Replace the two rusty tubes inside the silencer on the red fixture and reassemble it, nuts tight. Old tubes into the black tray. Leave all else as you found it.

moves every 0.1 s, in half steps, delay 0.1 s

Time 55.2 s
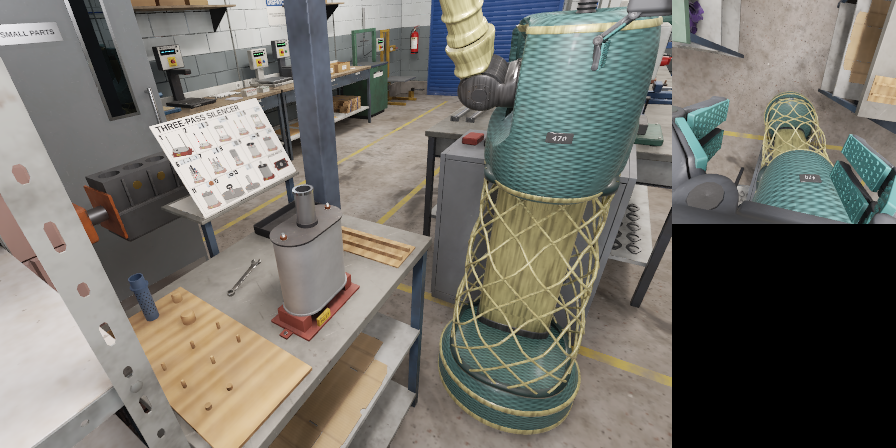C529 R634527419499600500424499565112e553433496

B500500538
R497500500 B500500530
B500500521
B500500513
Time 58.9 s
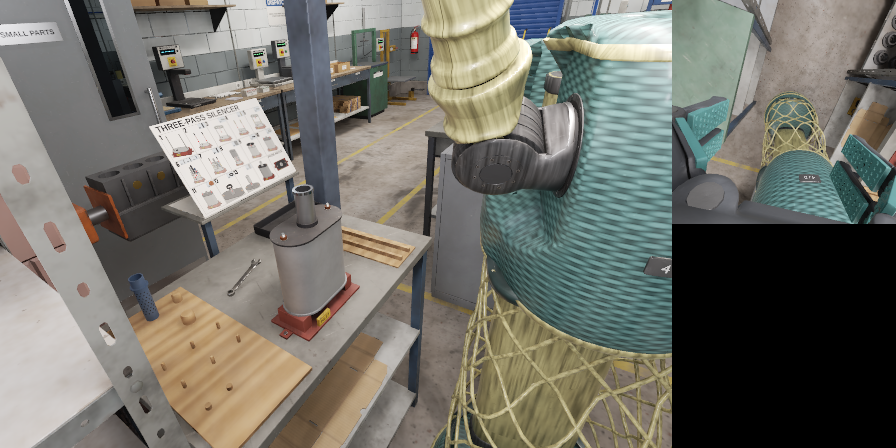C529 R601527274500600500416500554112e508433339

B559500501
B556500501
B552500501
B548500501
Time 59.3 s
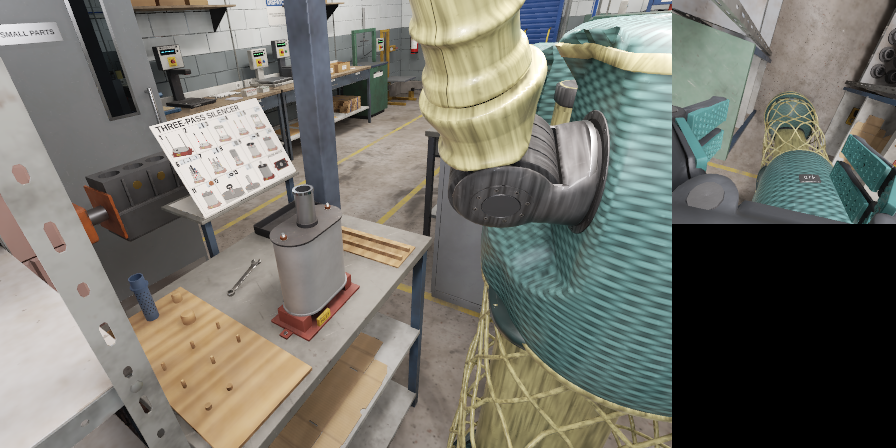C529 R593527250500600500416500554112e501433315

B543500501
B538500501
B534500501
B529500500
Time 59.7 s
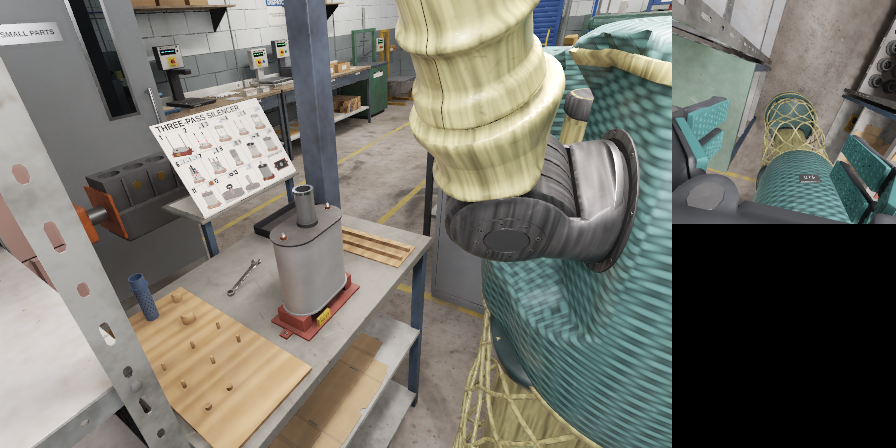C529 R589527234500600500416500554112e496433301

B523500500
B517500500
B512500500
B506500500
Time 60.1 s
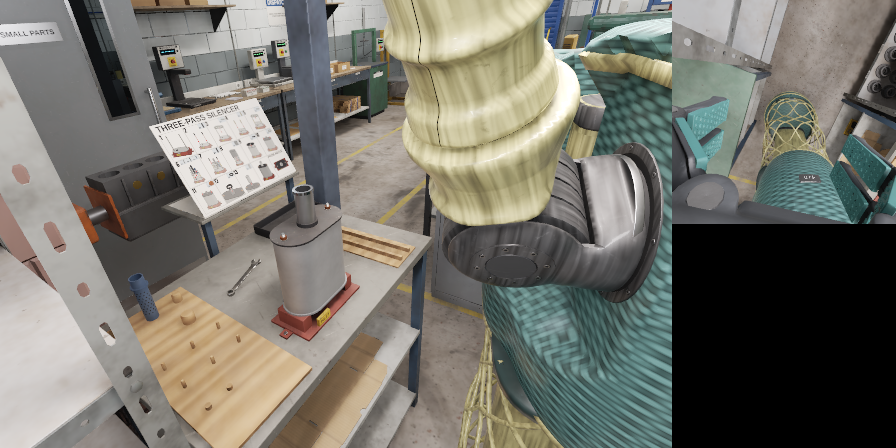C529 R585527223500600500416500554112e493433290

B502500498
B500500494
B500500487
B501500480
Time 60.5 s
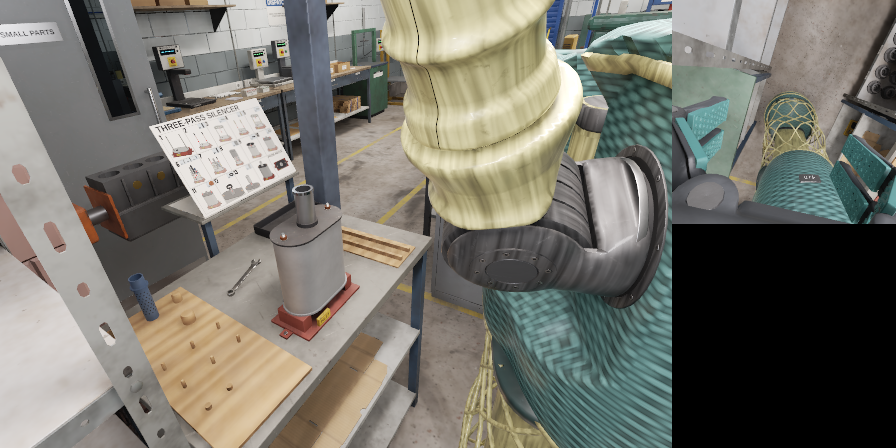C529 R584527223500600500416500555112e492433291

B501500474
B501500468
B502500462
R499498502 B502500456
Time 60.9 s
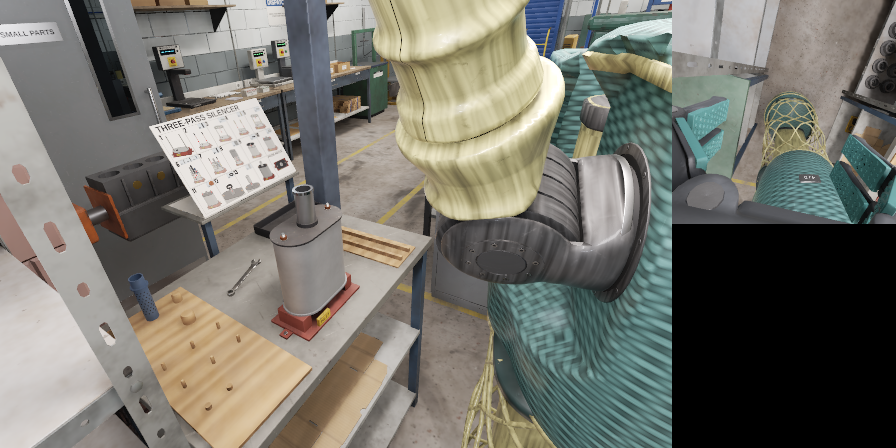C529 R574527224500600500421500562112e488433301

B502500450
R499500502 B503500445
B503500440
B503500435
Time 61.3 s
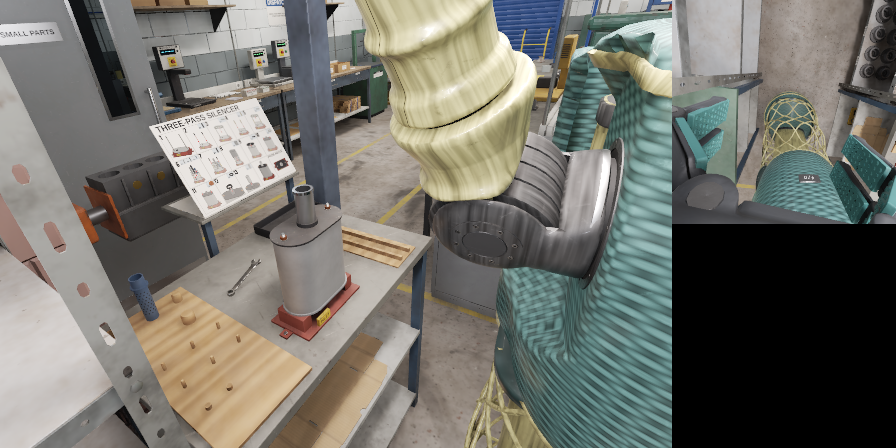C529 R557527228500600500432500573112e484433319

B504500431
B504500428
B504500425
R500500500 B504500422
